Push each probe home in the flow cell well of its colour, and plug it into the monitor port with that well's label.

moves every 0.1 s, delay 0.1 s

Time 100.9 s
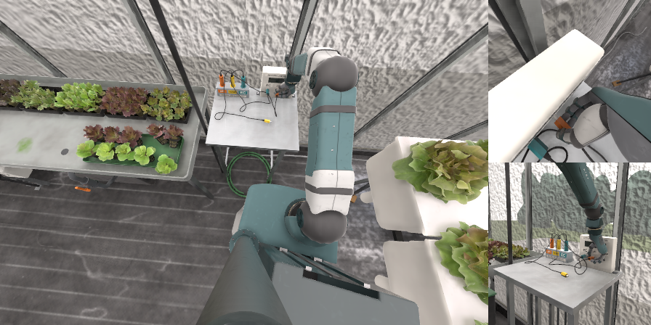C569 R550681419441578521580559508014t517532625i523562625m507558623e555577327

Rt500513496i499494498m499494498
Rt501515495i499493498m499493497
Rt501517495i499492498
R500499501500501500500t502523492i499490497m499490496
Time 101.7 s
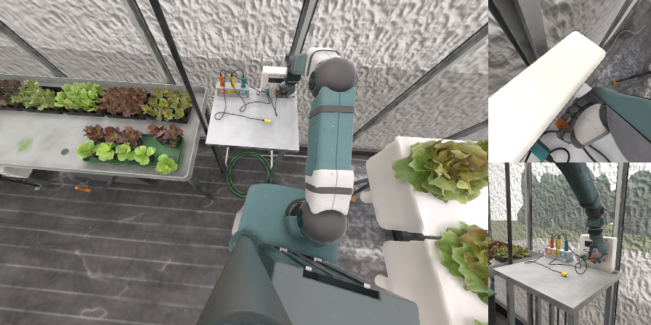C569 R550681420441577523580560505011t516533624i523561625m504557623e555578328

R501499513494506501500i497483493m500483491
R499498512499504501500t506540479m496485493
R499497509
R499497508501501500500
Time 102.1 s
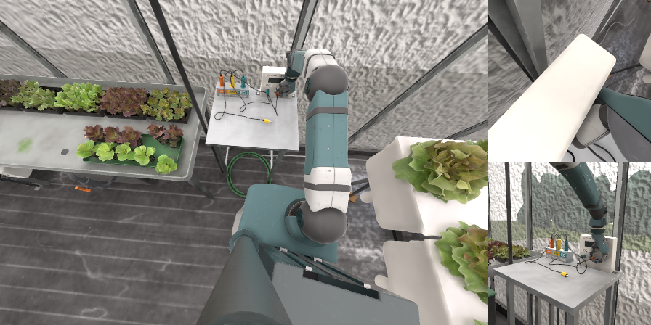C569 R551682422441578520579561493010t511533624i523558624m507558623e555585331

hold
R499497508
hold
hold
R499498503501495499500t505521493i499492498m498492497
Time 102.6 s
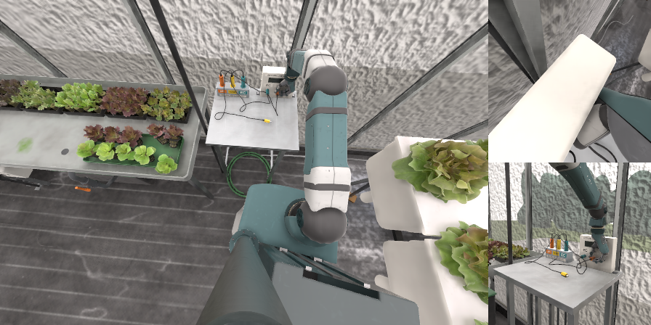C569 R551682423441578520579561492010t510533624i522558624m509558624e555585331

R499499500501492499500t501500500i500499500m500499500
R499499499501494499500t499498500i500502500m500502500
R500498498t499497500i500504500m501504500
R503493493t500492499i500508500m500508500
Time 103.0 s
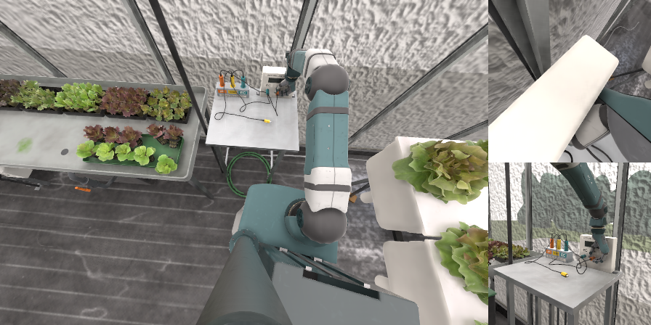C569 R551681422441579517580560498015t511531624i523561624m509560624e555584330

R508486487499498500500t502493499i500510500m500508500
R509479480497486498500t503496500i501506501m498505501
R506477474495473497500t503500501i501500501m498501501
R502479473494463497500
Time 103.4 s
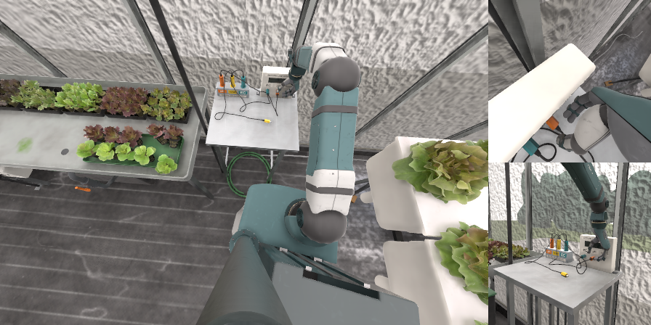C569 R554675414440580506580559509030t513524624i523570625m508569625e557577327

R498481475493456498500t502501500i500498500m499499500
R495484478492454499500t501501500m499500500
R493489480493454500500
R490495487493453501500
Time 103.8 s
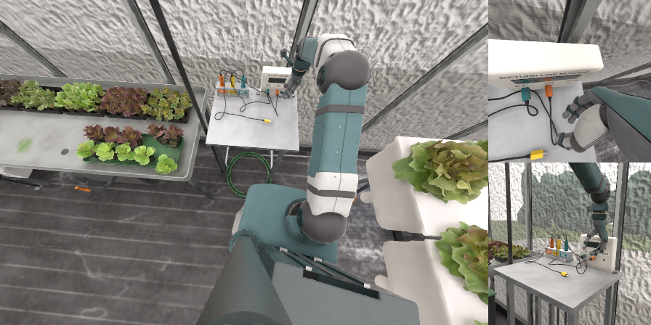C569 R553667402453580462562560551027t515525624i524567625m507568625e557571324

R487501493493453502500i500501500
R486505496493454503500
R486505496493454504500
R486505495493454505500
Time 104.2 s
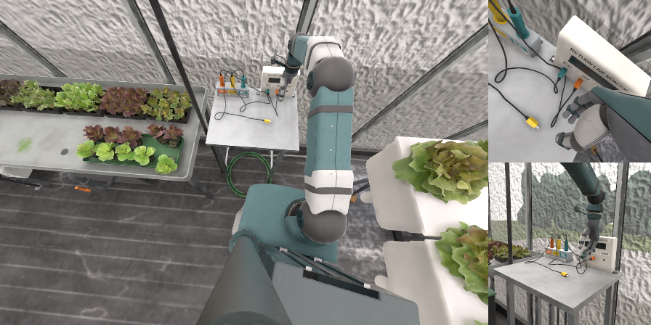C569 R548667397495572431507569572028t515526625i524568625m506568625e552580328

R486505494493455506500m500501500
R487505494493455507500
R487505493493454508500
R487504492493455509500
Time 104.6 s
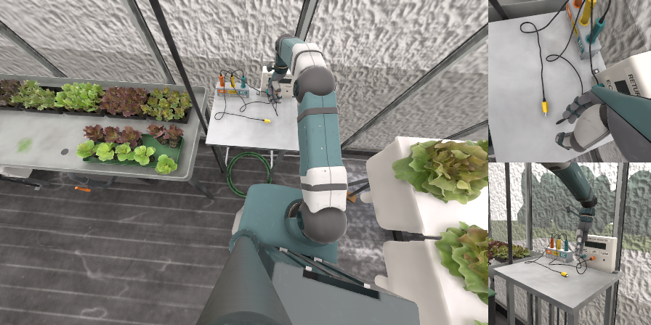C569 R543670395536567435455574550028t515526625i524568625m507569625e547587331

R488504491493455510500t500499500
R489504491492455511500
R490504491492456511500
R490503490492457512500
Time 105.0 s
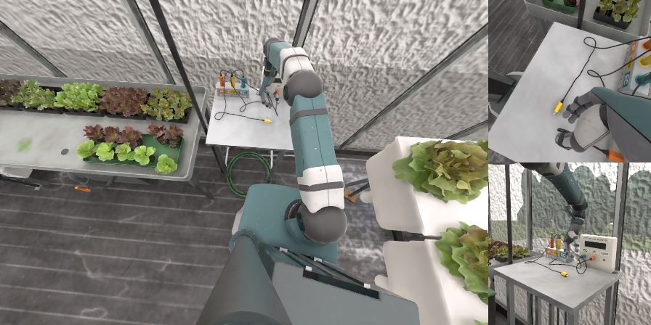C569 R539671392562569462425566499029t515525625i524568625m507569625e541589332

R491503490491457513500i500501500
R491503490490456514500
R492503490490457515500
R493502491490458516500
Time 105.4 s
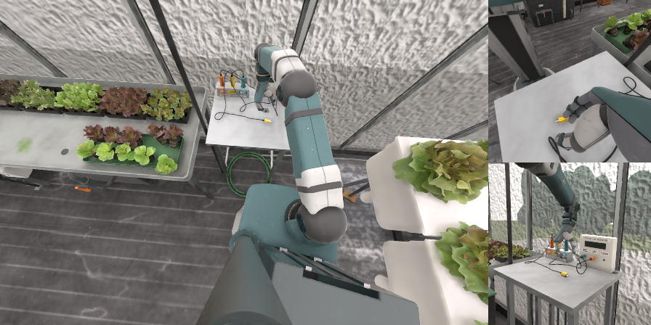C569 R535673388560579493433546442029t515525625i524569625m507569625e537587330

R494502491489458518500m500501500
R495503491489459519500
R494504492489461519500
R495503494490466518500
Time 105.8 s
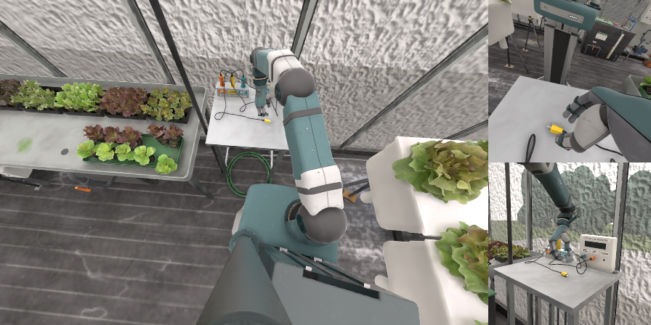C569 R531675385534594510473520406030t515525625i524569625m507570625e535585329

R496502495491473515500
R497502496493480511500
R498501498496487508500
R499501499498493504500
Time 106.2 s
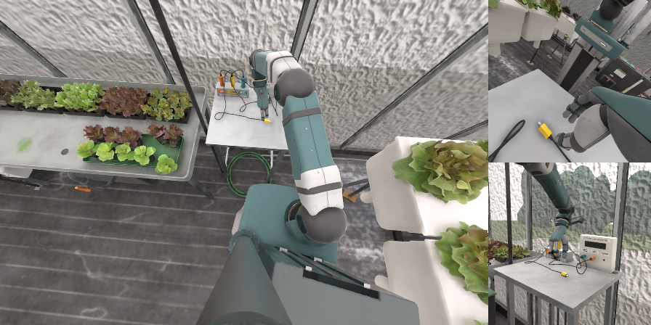C569 R529676384515599507500507400030t515525625i524569625m507570625e535586329

hold
R500500500
hold
R501501500
R504507500500501500500
